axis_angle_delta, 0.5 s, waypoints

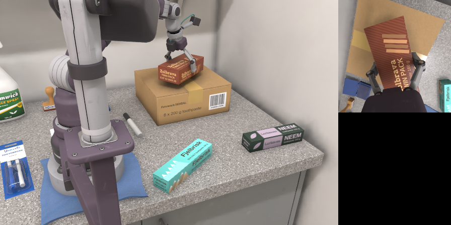R 341 228 144, 26 18 -95, 56 -83 -1, 73. Camera -26 -608 471, 32 82 -47, 93 -37 -1

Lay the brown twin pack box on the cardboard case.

position: 0.0 -0.1 -1.6; rotation: -0.19 -0.68 -0.71 0.7; gripper: 6.1
